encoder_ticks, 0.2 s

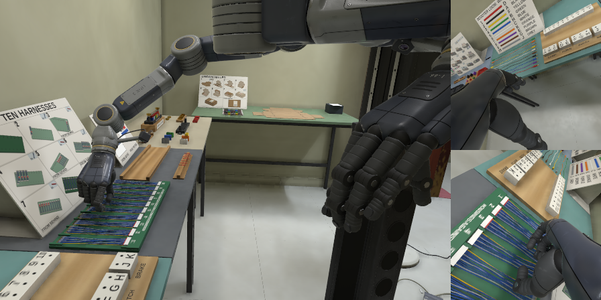R joints 24 74 -126 37 -23 46 89, 597 -166 31, 0 0 -100, 31 95 0, 18, tips 17 23 106, 17 69 107, 6 43 74, -10 40 66, -21 39 60. L joints -5 85 90 131 -54 -113 -118, 302 380 274, 0 0 -100, -100 0 0, 96, tips 15 12 123, 21 -106 124, 4 -106 125, -13 -107 122, -28 -104 102. Torso joints 653. Base. Camera 559 603 411, -33 -90 -28, -94 33 4
2326,2886,613,2467,1786,2571,3057,18,17,23,106,17,69,107,6,43,74,-10,40,66,-21,39,60,1991,3019,3068,3536,1428,759,706,96,15,12,123,21,-106,124,4,-106,125,-13,-107,122,-28,-104,102,653,0,0,2048

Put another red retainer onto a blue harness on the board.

2326,2886,613,2467,1786,2570,3057,15,17,26,106,17,65,107,6,43,73,-10,40,64,-21,39,59,1990,3020,3068,3537,1428,759,706,96,15,12,123,21,-106,124,4,-106,125,-13,-107,122,-28,-104,102,653,0,0,2048
